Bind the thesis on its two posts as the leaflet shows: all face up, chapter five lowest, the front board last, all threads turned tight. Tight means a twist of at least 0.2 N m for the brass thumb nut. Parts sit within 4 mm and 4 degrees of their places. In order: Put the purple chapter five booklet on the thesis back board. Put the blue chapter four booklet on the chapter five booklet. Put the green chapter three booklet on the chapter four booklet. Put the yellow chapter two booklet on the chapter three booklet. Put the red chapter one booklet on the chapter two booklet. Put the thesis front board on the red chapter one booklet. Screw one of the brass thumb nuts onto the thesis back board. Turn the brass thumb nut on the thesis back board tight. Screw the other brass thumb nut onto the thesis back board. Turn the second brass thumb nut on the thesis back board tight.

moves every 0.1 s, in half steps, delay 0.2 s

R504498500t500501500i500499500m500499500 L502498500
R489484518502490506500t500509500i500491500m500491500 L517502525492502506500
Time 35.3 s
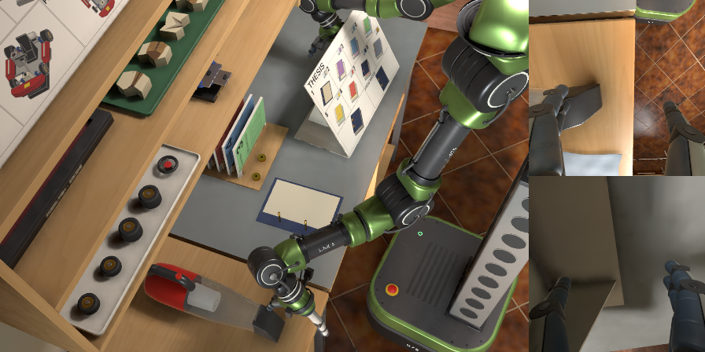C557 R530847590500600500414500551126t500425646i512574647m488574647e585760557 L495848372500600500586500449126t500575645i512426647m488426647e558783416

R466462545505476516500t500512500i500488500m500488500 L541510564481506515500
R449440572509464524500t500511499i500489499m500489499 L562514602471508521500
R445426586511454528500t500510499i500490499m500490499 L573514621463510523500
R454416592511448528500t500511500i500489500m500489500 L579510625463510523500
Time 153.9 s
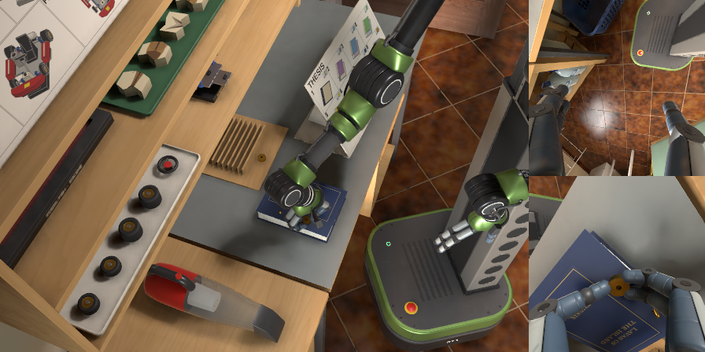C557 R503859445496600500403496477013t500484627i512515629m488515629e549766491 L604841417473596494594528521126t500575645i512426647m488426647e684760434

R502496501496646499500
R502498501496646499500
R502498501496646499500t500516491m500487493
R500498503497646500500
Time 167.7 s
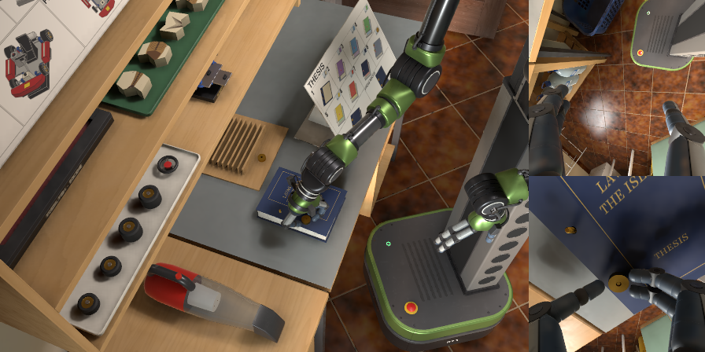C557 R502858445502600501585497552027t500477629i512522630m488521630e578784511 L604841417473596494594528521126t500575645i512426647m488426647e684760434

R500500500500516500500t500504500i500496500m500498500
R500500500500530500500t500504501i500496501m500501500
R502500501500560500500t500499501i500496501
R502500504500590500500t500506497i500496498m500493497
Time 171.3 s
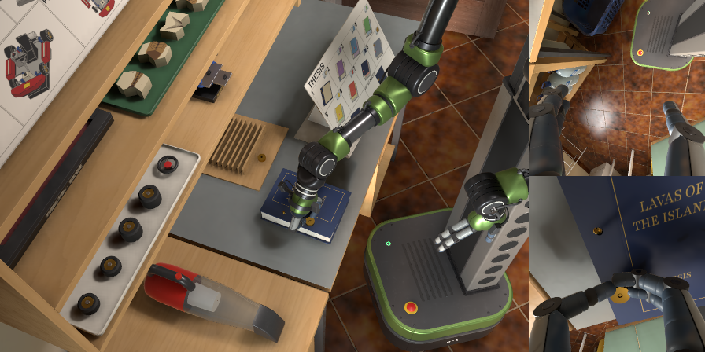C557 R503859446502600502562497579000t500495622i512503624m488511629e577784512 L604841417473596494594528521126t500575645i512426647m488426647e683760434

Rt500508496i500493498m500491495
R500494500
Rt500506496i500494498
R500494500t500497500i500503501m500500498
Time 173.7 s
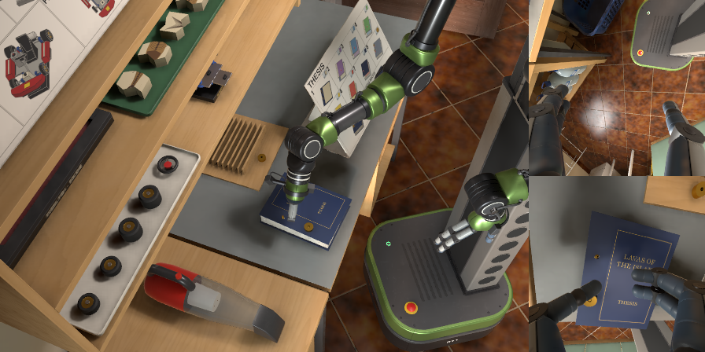C557 R494846455489598517509484598036t500473629i512526631m488526631e573783512 L604841417473596494594528521126t500575645i512426647m488426647e683760434

R472488547519432503500
R472490547517432501500
R472492547516432503500
R472494547514432502500
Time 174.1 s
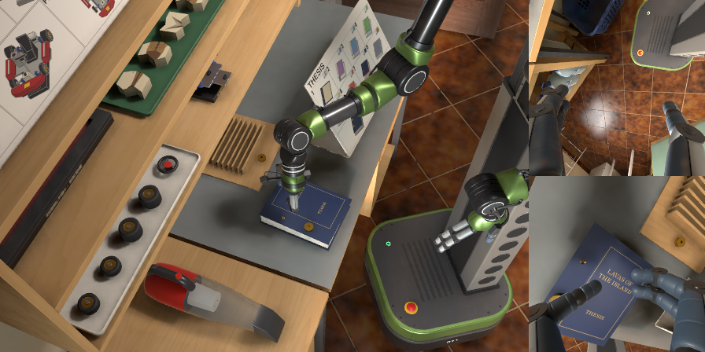C557 R488844463480596521471474592036t500473629i512526631m488526631e569782512 L604841417473596494594528521126t500575645i512426647m488426647e684760434

R472496547513432503500
R472498547513432503500
R473500548513430503500
R474500546514430502500
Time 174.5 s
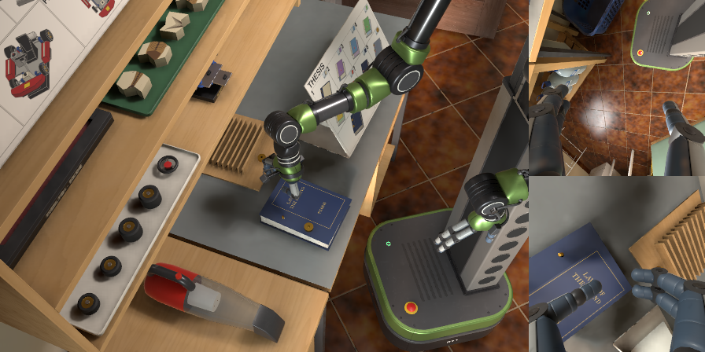C557 R483844471470594518438466571036t500473629i512526631m488526631e566781513 L604841417473596494594528521126t500575645i512426647m488426647e684760434

R477502546513430500500
R479504545513432500500
R480504543511432499500
R481506542513432497500
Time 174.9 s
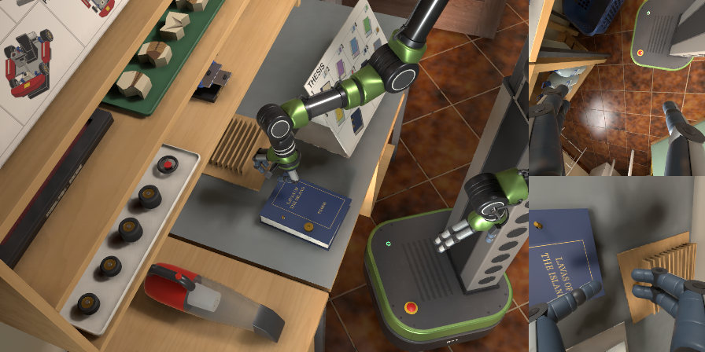C557 R478844478463592511416462538036t500473629i512526631m488526631e563780514 L604841417473596494594528521126t500575645i512426647m488426647e684760434

R484508541511432496500
R485510540512432495500
R486510538512432492500
R488508537513432490500
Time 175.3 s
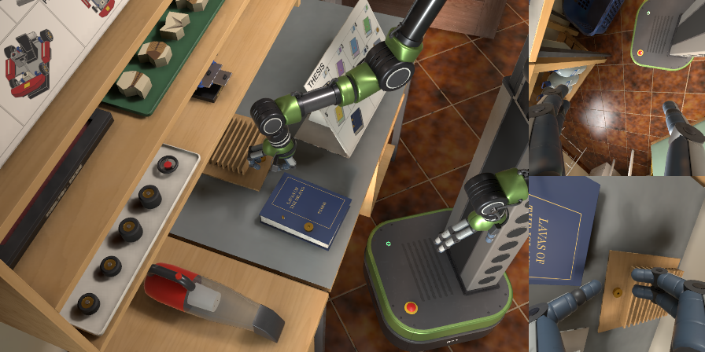C557 R475846485462592502408462501036t500473629i512526631m488526631e560779514 L604841417473596494594528521126t500575645i512426647m488426647e684760434

R488508537513432490500
R491508536513432487500
R492508535514432486500
R493506536516432484500
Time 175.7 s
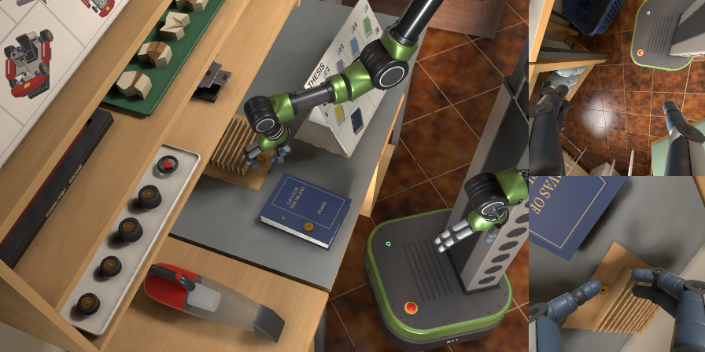C557 R473847491468595495413468462036t500473629i512526631m488526631e556778515 L604841417473596494594528521126t500575645i512426647m488426647e684760434

R496506536514434483500
R496502536515434482500
R499500536515434482500
R499498536517434480500
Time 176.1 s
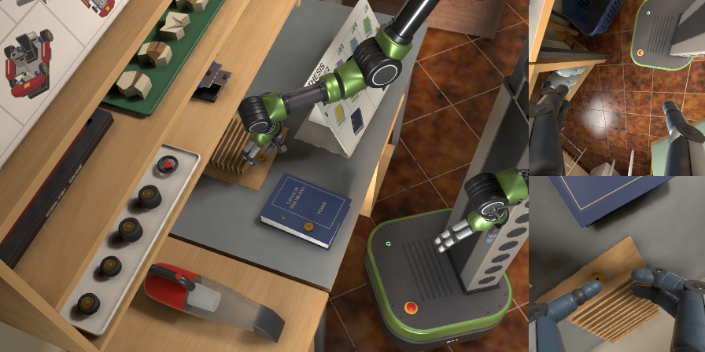C557 R471849496480598492432480429036t500473629i512526631m488526631e552775514 L604841417473596494594528521126t500575645i512426647m488426647e684760434

R501496537515436479500
R502494535516436477500
R502492533515442482500
R502494523510460488500
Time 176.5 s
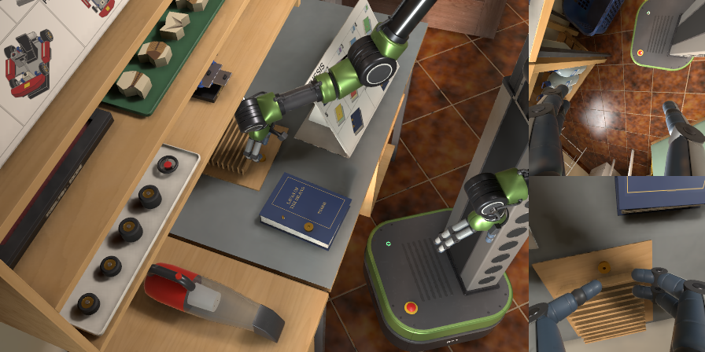C557 R471849502494600496462494408036t500473629i512526631m488526631e548773513 L604841417473596494594528521126t500575645i512426647m488426647e684760434

hold
hold
hold
hold
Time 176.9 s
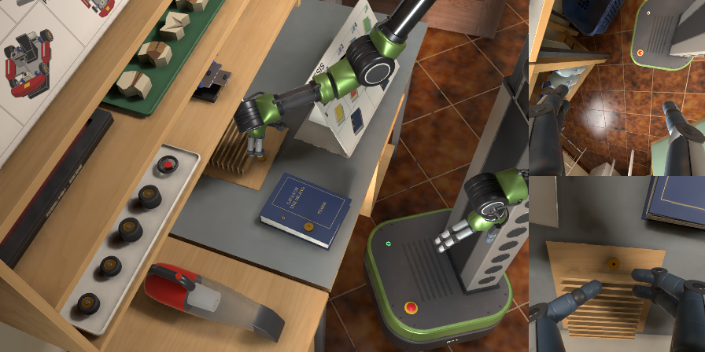C557 R471848505500600500479500402036t500473629i512526631m488526631e548773513 L604841417473596494594528521126t500575645i512426647m488426647e684760434

hold
hold
R501498498
hold
hold
R503498500
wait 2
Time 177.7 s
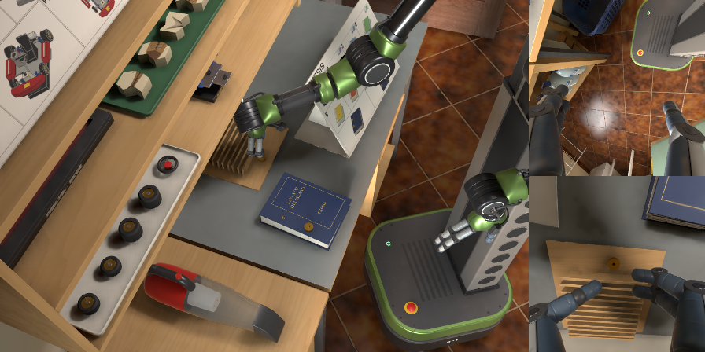C557 R471848505500600500479500402036t500473629i512526631m488526631e548773513 L604841417473596494594528521126t500575645i512426647m488426647e684760434

R503500500 L502502501
R503512500e500512500 L502512501e500514500
R503528500e500530500 L503530500e500530500
R502546501e498544499 L503546500e499546502
R502552501e498552499 L503554500e500552500
R502550501e500554500 L502550501e500552500
